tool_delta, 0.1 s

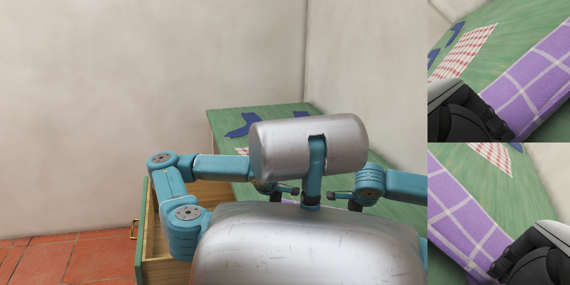R 367 631 912, 0 100 0, 30 0 95, 0, tips 15 36 124, 21 50 125, 4 48 125. L 153 629 977, 0 100 0, -30 0 -95, 0, tips 15 -36 125, 21 -49 125, 4 -49 125. Base. Camera 1451, -2 37 93, 100 4 0

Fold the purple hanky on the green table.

R500497502500500500534t500482500i500525501m500526501 L500505502499500500534t500519500i500473501m500476501 B500500500
